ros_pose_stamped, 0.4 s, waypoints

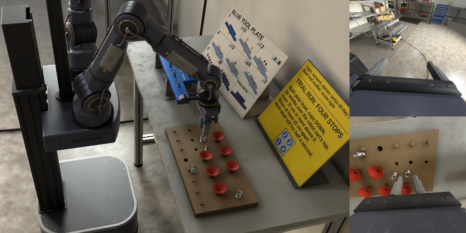R 433 -370 63, 0 0 -100, 1 100 0, 30. L -169 475 297, -86 -32 -41, -35 94 0, 110. Base. Camera -10 -1421 1102, 23 72 -66, 97 -25 6
right_pose: {position: {x: 0.4326, y: -0.3697, z: 0.0629}, orientation: {x: 0.004, y: 1.000, z: 0.000, w: 0.000}}
right_gripper: {position: 0.0297}
left_pose: {position: {x: -0.1691, y: 0.4749, z: 0.2967}, orientation: {x: 0.148, y: -0.826, z: 0.096, w: 0.535}}
left_gripper: {position: 0.1100}
base: {forward: 0.0000, left: 0.0000, turn_left: 0.000}

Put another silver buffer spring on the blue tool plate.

right_pose: {position: {x: 0.4328, y: -0.3692, z: 0.0238}, orientation: {x: 0.004, y: 1.000, z: 0.000, w: 0.000}}
left_pose: {position: {x: -0.1690, y: 0.4747, z: 0.2968}, orientation: {x: 0.148, y: -0.826, z: 0.096, w: 0.535}}
